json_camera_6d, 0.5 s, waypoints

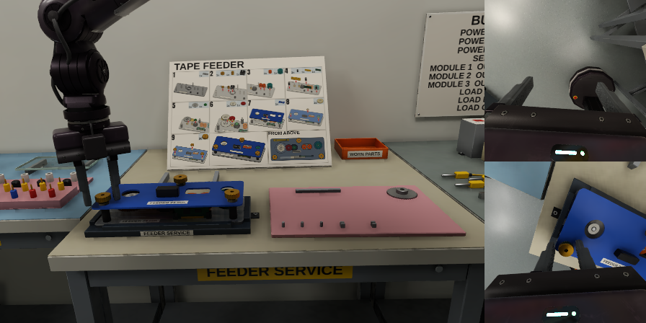R -243 58 626, 4 95 31, 89 -17 42, 36. L -423 74 307, 4 95 31, 65 -26 71, 110. Base. Camera 307, -4 -95 -31
{"right": {"position": [-0.243, 0.058, 0.626], "rotation": [-0.449, -0.258, 0.855, 0.892, -0.173, 0.417], "gripper": 0.036}, "left": {"position": [-0.423, 0.074, 0.307], "rotation": [-0.756, -0.175, 0.631, 0.654, -0.262, 0.710], "gripper": 0.110}, "base": [0.000, 0.000, 0.000]}

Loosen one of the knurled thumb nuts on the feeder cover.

{"right": {"position": [-0.243, 0.059, 0.626], "rotation": [-0.591, -0.233, 0.772, 0.806, -0.213, 0.552], "gripper": 0.000}, "left": {"position": [-0.423, 0.074, 0.307], "rotation": [-0.756, -0.176, 0.631, 0.654, -0.261, 0.710], "gripper": 0.110}, "base": [0.000, 0.000, 0.000]}
